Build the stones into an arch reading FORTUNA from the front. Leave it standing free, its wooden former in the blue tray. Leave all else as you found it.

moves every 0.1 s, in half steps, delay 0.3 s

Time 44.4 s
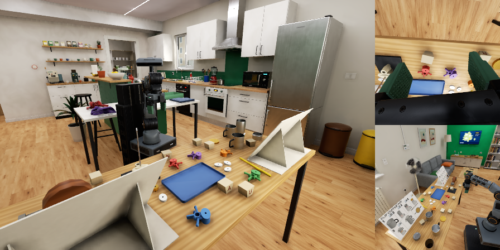C518 R453566512500600501559500581094e425535589

hold
R514490516499498497500
R538476541497498496500
R555466561496498494500
R560464563495496493500
R561462566495496491500
R563462567495496491500
R563462567495496491500
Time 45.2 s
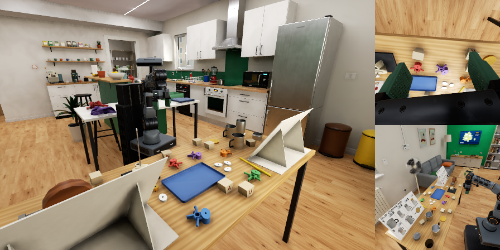C518 R465559525505600497557500582094e424534596

R561462566497496492500
R563462567495496491500
R563464567495496491500
R563462567497496492500
R561462566497496492500
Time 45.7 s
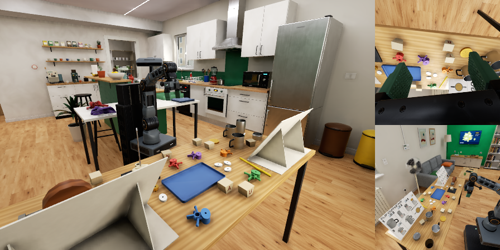C518 R481549542511599493554500584094e421534601

R564462565495496491500
R562462564495496491500
R561462566497496492500
R563464567497496492500
R560464563495496491500
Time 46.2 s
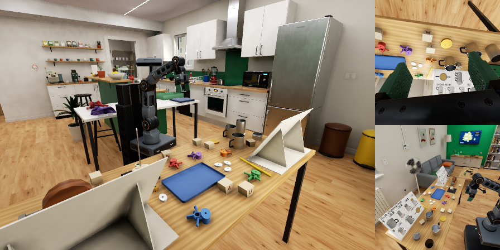C518 R497539560519598489551500586094e424534600

R557466560495496491500
R540478542498496495500
R518492518
R505498503
hold
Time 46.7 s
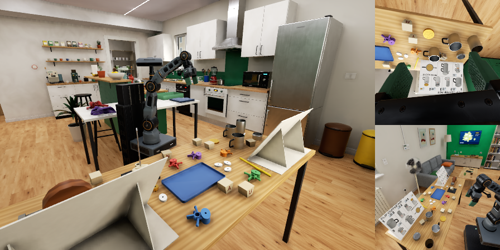C518 R512530577525596486548500588094e435535598

R501500498
B503500503
B510500513
B519500526
R502502501 B528501538
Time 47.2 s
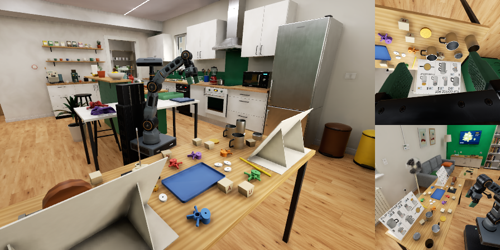C518 R512529577526596487547500588094e436536598

B537502549
B544502558
R502500501 B549503564
B553504570
B557504574
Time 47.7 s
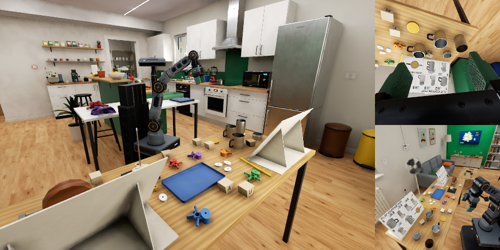C518 R531530585527596491533500594094e452535593

B559504574
B557504573
B555504572
B551503566
B546503558
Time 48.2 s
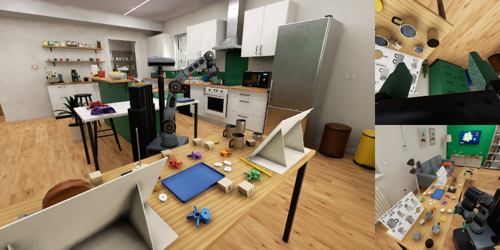C518 R560530605529596499506500600094e482535591

R500500500 B538502549
B531502539
B522501527
B512501515
R499498497
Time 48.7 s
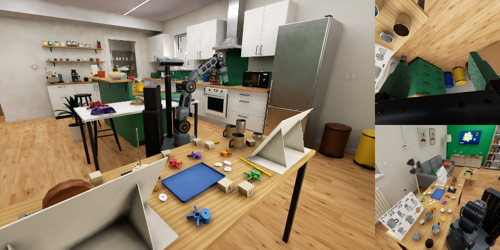C518 R578530626528596505484500599094e505536595

hold
hold
hold
R511524465499498506472 B500500500
R518550431496498513500
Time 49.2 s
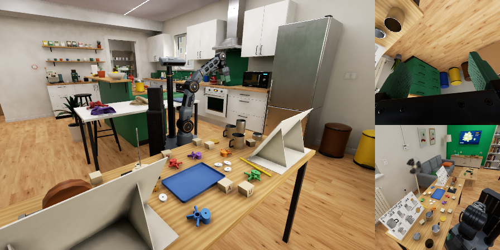C518 R580530628528596506482500598094e508536596

R524558416496498516500
R522558419495498515500
R523558418496498513500
R522556419496496513500
R525556419495496515500
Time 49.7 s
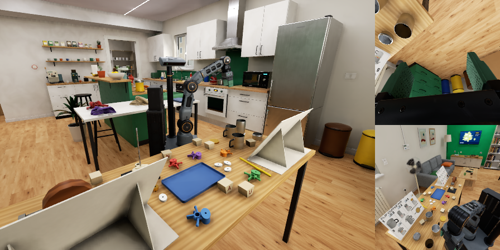C518 R585541612518598504480500598080e505535592

R524556420495498515500
R522558419495498515500
R522556419495498515500
R525558419495498515500
R524558420495496515500
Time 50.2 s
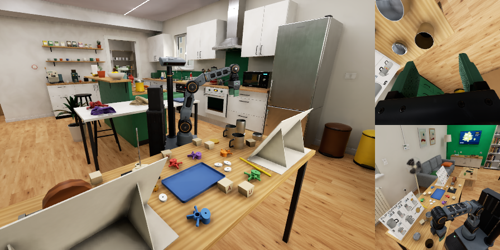C518 R592559587502600500477500597066e510536589

R522558419495496515500
R524556420495498515500
R525556419495498515500
R524556420496498513500
R523558418496498513500
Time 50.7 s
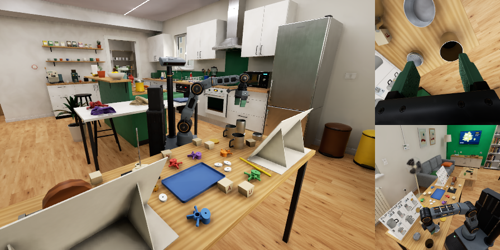C518 R598573567489599496474501597066e522539584

R522558419495496515500
R524556420495496515500
R524556420495498515500
R524556420495498515500
R524556420495498515500
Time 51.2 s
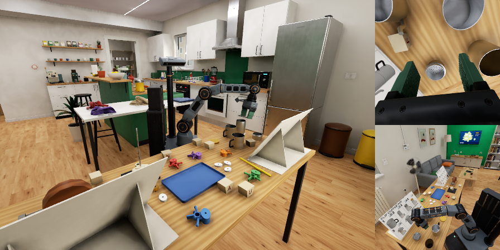C518 R606590543474596492471500596066e537549575

R524556420496496513500
R522554424496496513500
R513532455
hold
hold
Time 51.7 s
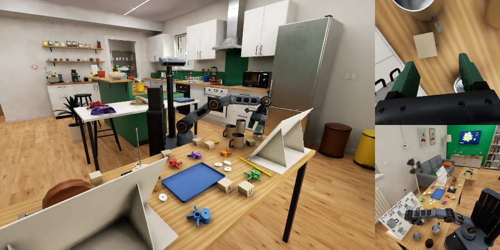C518 R612604523462592488469500595066e554568563

R502500501
R500504500
R493516496
R486532493
R482540491
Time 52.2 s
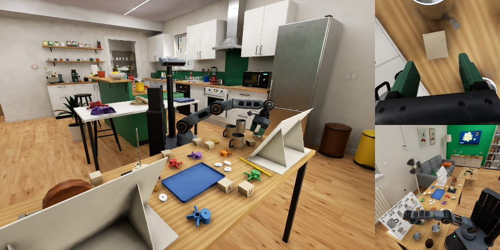C518 R612606521461591487469500595066e555570562

R482540491
R481540493
R483538494
R485536495
R487532496
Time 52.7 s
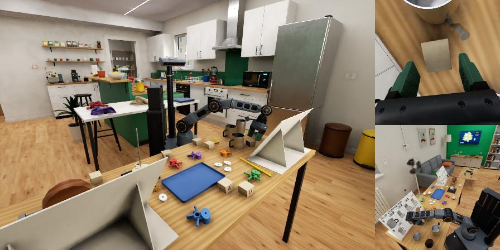C518 R608616519461591487469500595066e551565562

R492518498
hold
hold
hold
R500500500499500502467
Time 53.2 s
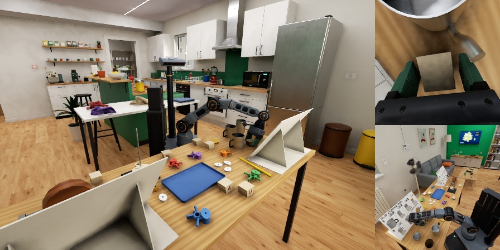C518 R605623518461591487469500595066e549563562

hold
hold
hold
hold
hold
hold
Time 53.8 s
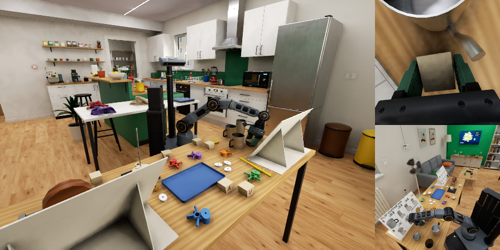C518 R605623518461591487469500595045e549564562

hold
R506486501
R516462504
R522442509
R524436510
R522428509
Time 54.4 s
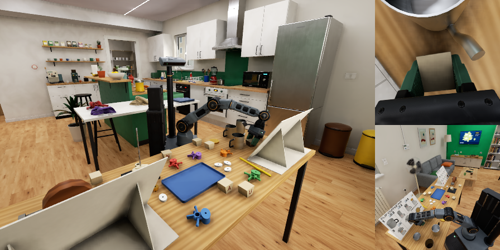C518 R606619519461591487469500595045e550565562

R513420504
R489432504
R457460506
R434476507501500498500
R417486510
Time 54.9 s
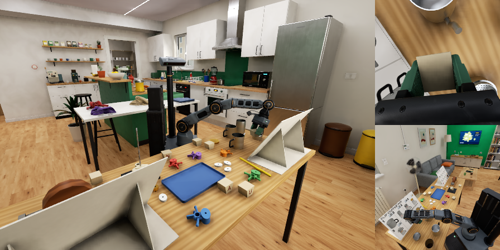C518 R610600521461591487469500595045e553569562

R403494512
R396498511
R394498510
R396498511
R394498512
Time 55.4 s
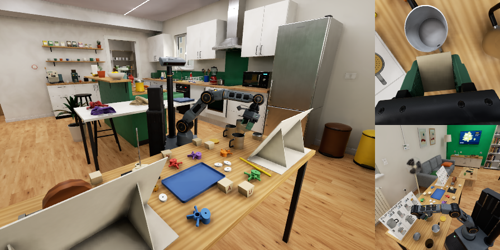C518 R589597523462592487469501595045e531546570

R396498511500500500500
R394498510
R403498510
R415498509499500502500
R448498506
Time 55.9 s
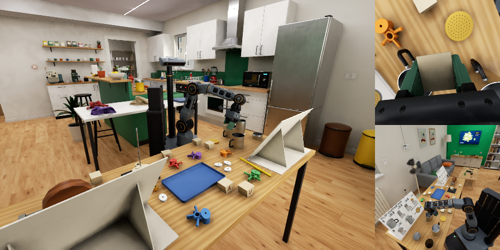C518 R560597525463592487468501595045e508536580

R481498502
hold
hold
hold
hold
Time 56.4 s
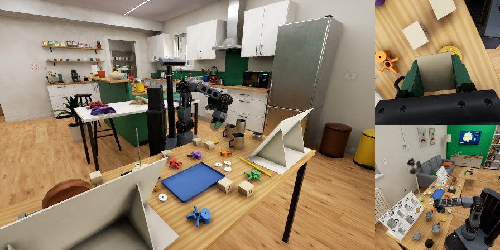C518 R545597527462592487468501595045e499534586

B499500501
B495500507
B489500516
B483500527
B476499536
B470499545
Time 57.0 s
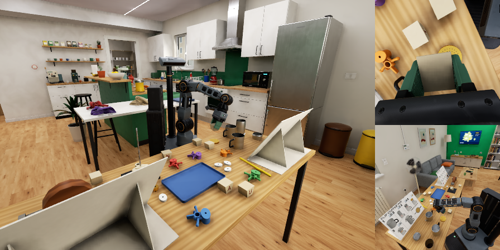C518 R544597528462591486466501594045e497534586

B464498552
B460498558
R499500502 B455497564
B452497569
B449496574
